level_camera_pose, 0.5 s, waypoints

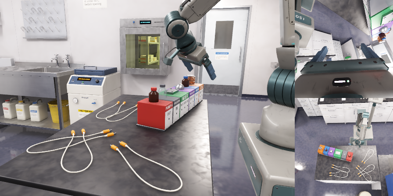R 205 94 806, 52 72 47, -53 -16 83, 110. Base. Camera 1203, 0 24 97, 100 -1 0
R551524452552572547447484583110 B500500500

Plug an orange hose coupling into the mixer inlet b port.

R536531444536589528473481594032
